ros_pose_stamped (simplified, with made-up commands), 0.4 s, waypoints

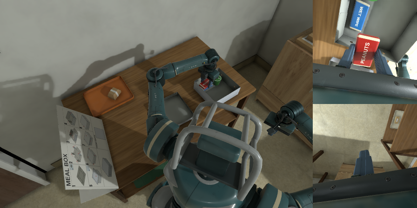R 432 -138 138, 1 0 -100, 0 100 0, 0. L 535 276 114, -1 1 -100, -20 -98 0, 44. Base. Camera -196 -29 1075, 39 39 -83, 62 -78 -8
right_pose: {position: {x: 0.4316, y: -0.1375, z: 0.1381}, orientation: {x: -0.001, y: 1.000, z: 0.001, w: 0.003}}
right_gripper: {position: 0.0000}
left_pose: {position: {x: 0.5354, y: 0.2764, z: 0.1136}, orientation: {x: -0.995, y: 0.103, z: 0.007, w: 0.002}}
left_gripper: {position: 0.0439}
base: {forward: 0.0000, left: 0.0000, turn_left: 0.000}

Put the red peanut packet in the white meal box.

right_pose: {position: {x: 0.4314, y: -0.1377, z: 0.1382}, orientation: {x: -0.001, y: 1.000, z: 0.002, w: 0.003}}
left_pose: {position: {x: 0.6256, y: 0.1770, z: 0.1098}, orientation: {x: -0.985, y: 0.173, z: 0.002, w: 0.000}}
left_gripper: {position: 0.0340}
base: {forward: 0.0001, left: -0.0001, turn_left: 0.000}
